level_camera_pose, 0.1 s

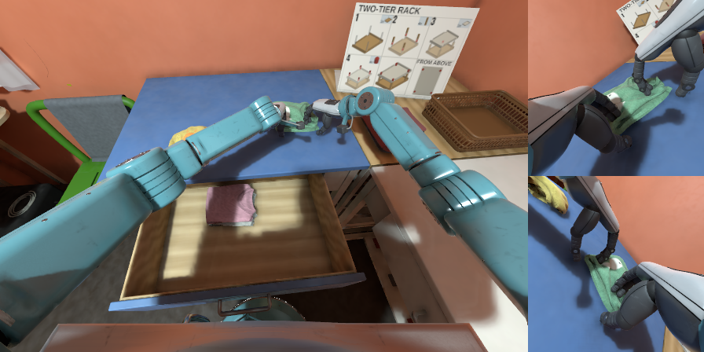R 174 450 530, -13 98 18, -60 -22 77, 42, tips 15 19 124, 21 75 126, 4 76 125. L 65 451 522, 23 95 20, -6 22 -97, 40, tips 15 -19 124, 21 -75 126, 4 -75 125. Base. Head 0 55. Camera 1255, 0 82 57, 100 0 0
R544613383487598518440478577042t500500500i500500500m500500500 L516613381523595520494522403040t500500500i500500500m500500500 B500500500 E500500

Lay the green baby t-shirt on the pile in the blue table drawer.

R543614383487597518440478577039t500501500i500498500m500498500 L516614381523595520494522403036t500496500i500504499m500501500
